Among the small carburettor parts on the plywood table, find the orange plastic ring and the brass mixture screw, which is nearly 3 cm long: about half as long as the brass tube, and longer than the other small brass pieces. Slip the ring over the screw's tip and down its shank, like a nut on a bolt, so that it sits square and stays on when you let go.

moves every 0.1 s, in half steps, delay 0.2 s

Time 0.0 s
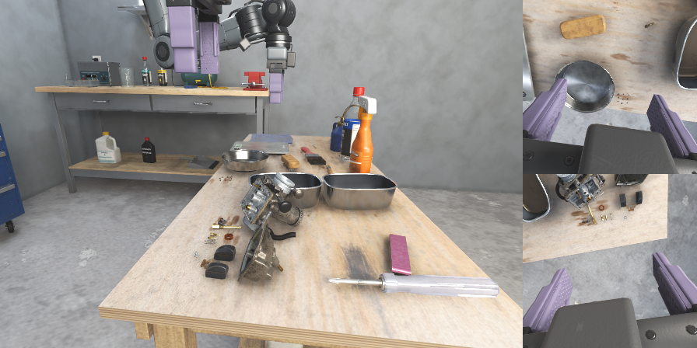C519 R479501361500600500488500401094e440405306 L511518454500600500488500401094e432485493

hold
B503496500
B512486500
B522475500
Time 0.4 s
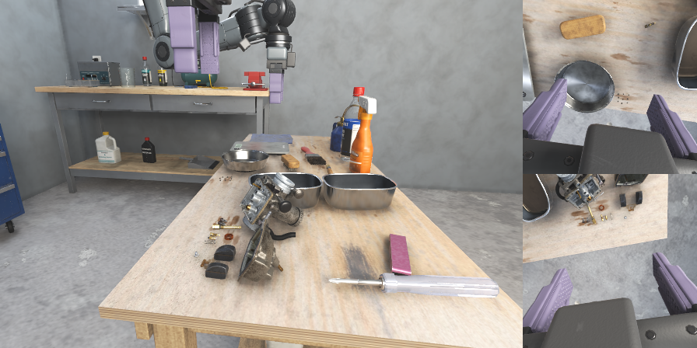C519 R479501361500600500488500401094e440405305 L511518454500600500488500401094e432485492

B530466500
B532463500
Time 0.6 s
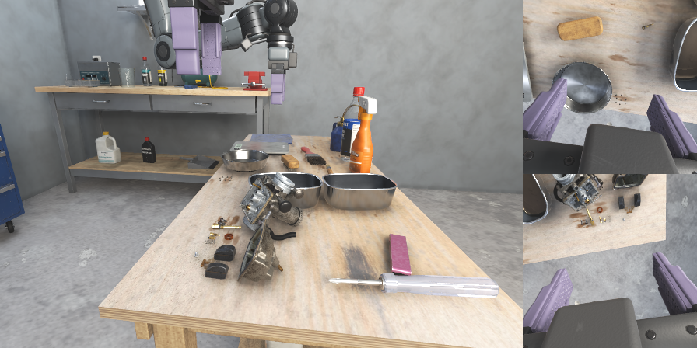C519 R484501353500600500488500401094e444405299 L516518446500600500488500401094e436485487

B529467500
B521476500
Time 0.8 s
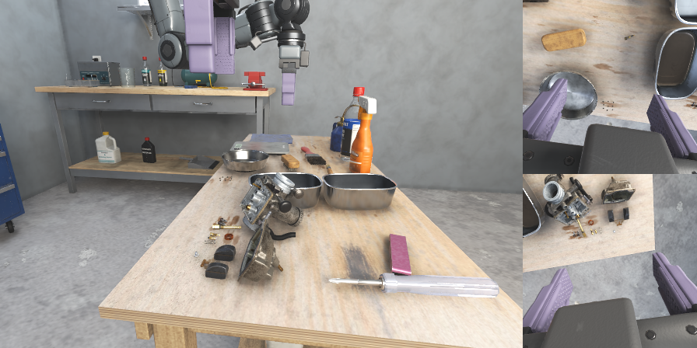C519 R489501346500600500488500401094e450405290 L521518438500600500488500401094e442485478

B509489500
hold
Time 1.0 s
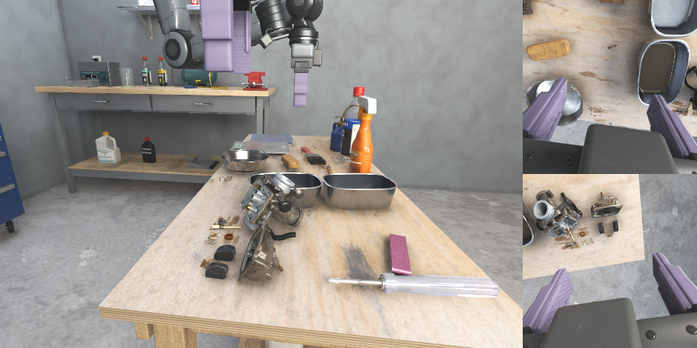C519 R495501338500600500488500401094e455405284 L527518431500600500488500401094e447485471

hold
hold
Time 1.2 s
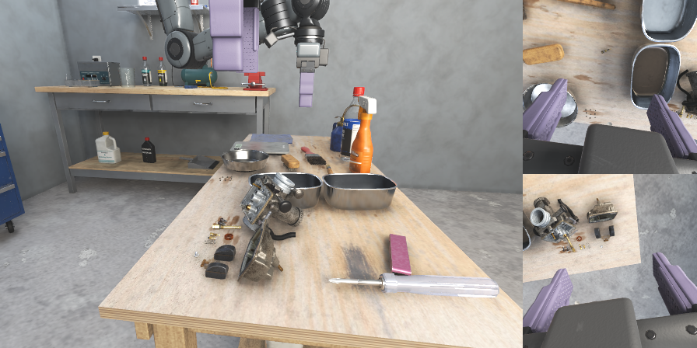C519 R494501338500600500488500401094e455405283 L526518431500600500488500401094e447485470

hold
hold
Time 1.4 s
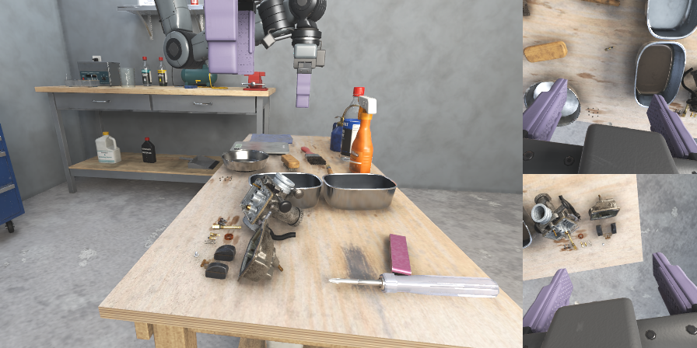C519 R493501339500600500488500401094e455405284 L525518432500600500489500401094e447485471

hold
hold
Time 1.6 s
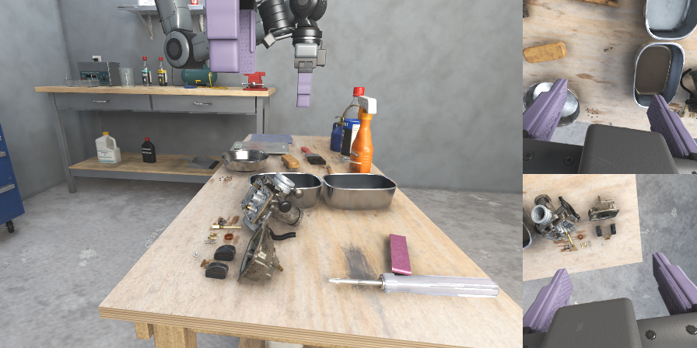C519 R494501339500600500488500401094e455405284 L526518432500600500488500401094e447485471

hold
R498502505499500492493 L500500500500492500493
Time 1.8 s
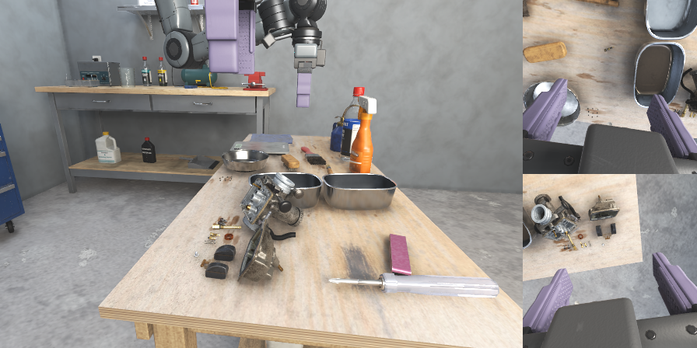C519 R494501339500600500488500401094e455405283 L526518432500600500488500401094e447485471

R496506511498500486500 L501502502501482497500
R488514523497500479500 L500502504500468496500
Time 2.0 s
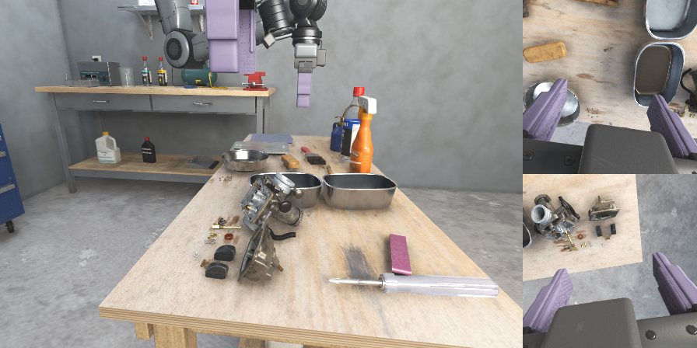C519 R494501340502600500488500401094e455406283 L526518432500600500491500400094e447485471

R481524537497500475500 L501504506501454493500
R472540545497500479493 L501506506502442490493
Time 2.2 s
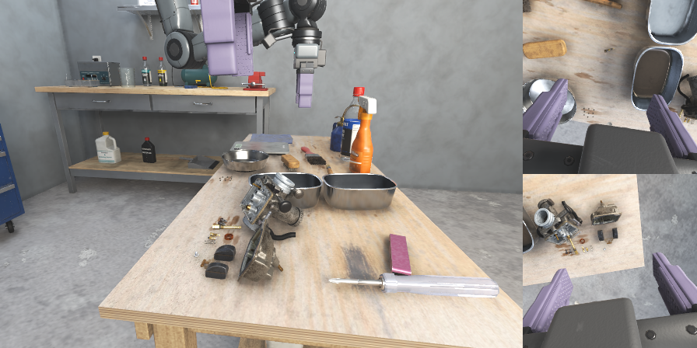C519 R492503343512599498488500401087e454407283 L526518432502600500507500400087e447485473

R470556551500500485500 L501508508502434490500
R470570551501500493493 L502510510503432492493
